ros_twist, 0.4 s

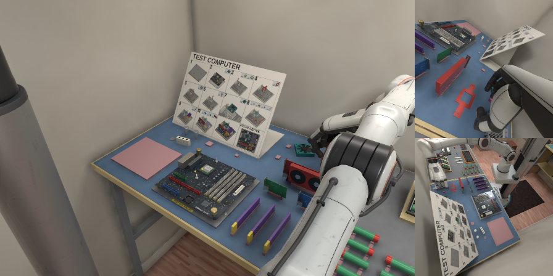R 715 287 46, -7 -2 -100, -23 97 0, 32, tips 22 30 158, 22 104 160, 9 62 105, -14 57 94, -31 55 85. Base. Camera -50 -97 667, 49 67 -56, 79 -61 -4

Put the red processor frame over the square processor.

twist: {linear: {x: -0.049, y: -0.015, z: -0.092}, angular: {x: 0.00, y: 0.00, z: 0.02}}
gripper: {position: 0.031}
thumb: {thumb_x: 0.000, thumb_y: 0.000, thumb_z: 0.000}
index: {index_x: 0.000, index_y: 0.000, index_z: 0.000}
middle: {middle_x: 0.000, middle_y: 0.000, middle_z: 0.000}
ring: {ring_x: 0.000, ring_y: 0.000, ring_z: 0.000}
little: {little_x: 0.000, little_y: 0.000, little_z: 0.000}
cmd_vel: {linear: {x: 0.000, y: 0.000}, angular: {z: 0.000}}
